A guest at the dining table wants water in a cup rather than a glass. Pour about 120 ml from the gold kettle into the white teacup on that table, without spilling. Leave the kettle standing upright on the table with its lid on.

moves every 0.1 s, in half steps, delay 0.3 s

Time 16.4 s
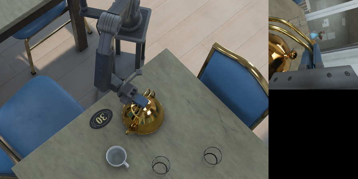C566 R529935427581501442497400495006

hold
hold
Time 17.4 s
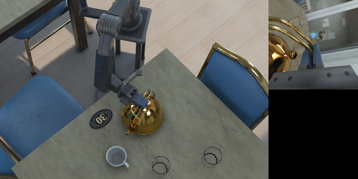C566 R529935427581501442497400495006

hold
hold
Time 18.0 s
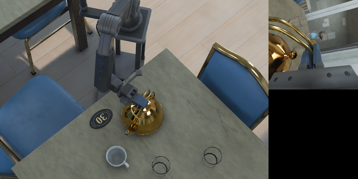C566 R529935427581501442497400494006

hold
hold
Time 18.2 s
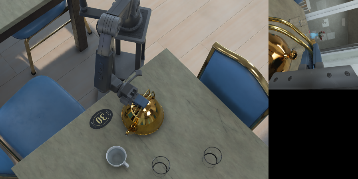C566 R529935427581501442497400495007

R496502502500500500500
R489502507499500502500
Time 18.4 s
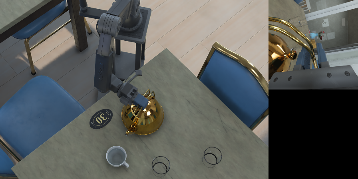C566 R529935427581500442497400495024

R476502517
R463498527497500500500
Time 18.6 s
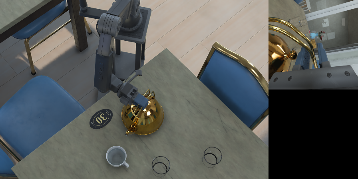C566 R529935427581501442497400495024

R450494537497500500540
R438486545500500500540
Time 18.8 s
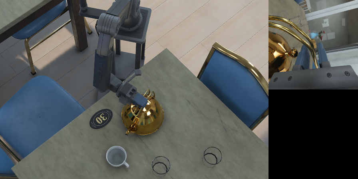C566 R528935428581501442498400496024

R438478545500500500540
R450468537500500500540
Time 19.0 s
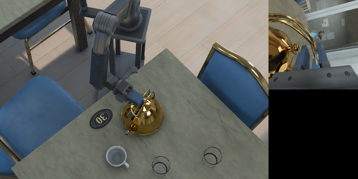C566 R523935432581500442498400497024

R467466525500500500540
R482472513500500500540
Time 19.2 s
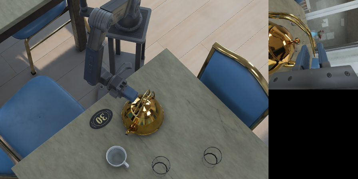C566 R516933437581500442498400496024

R492484507500500500540
R497494500500500500540
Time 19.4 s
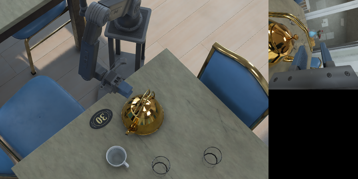C566 R512930440581500442498400496040

R498498499500500500532
hold
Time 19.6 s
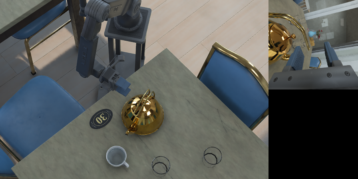C566 R510927441581500442498400496058

hold
hold
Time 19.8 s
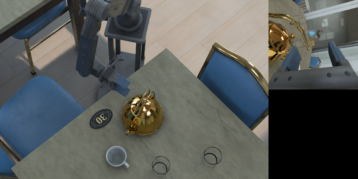C566 R510927441581501442498400496076

hold
hold
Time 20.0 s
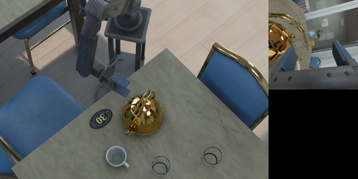C566 R510927441581501442498400496094

hold
hold
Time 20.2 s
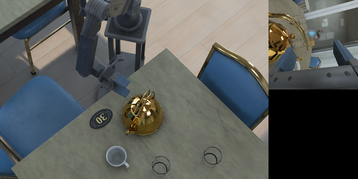C566 R510927441581500442498400496094

hold
hold
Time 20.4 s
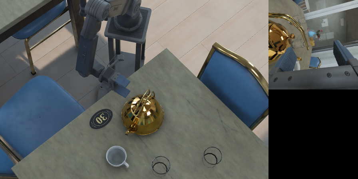C566 R510927441581500442498400496094

hold
hold
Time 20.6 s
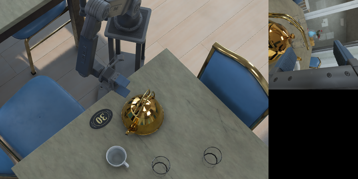C566 R510927441581500442498400496094

hold
hold
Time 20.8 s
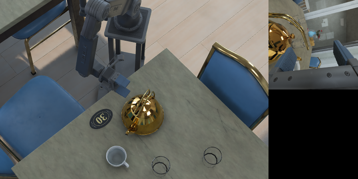C566 R510927441581500442498400496094

hold
hold
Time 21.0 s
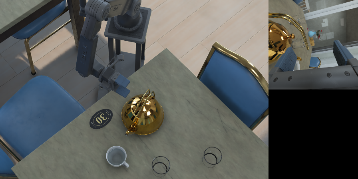C566 R510927441581500442498400496094

hold
hold
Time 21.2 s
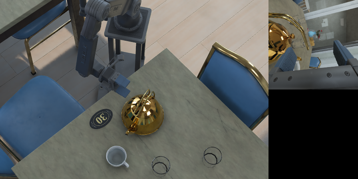C566 R510927441581500442498400496094

hold
hold
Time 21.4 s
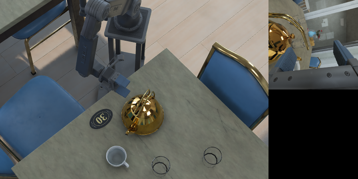C566 R510927441581500442498400496094

done
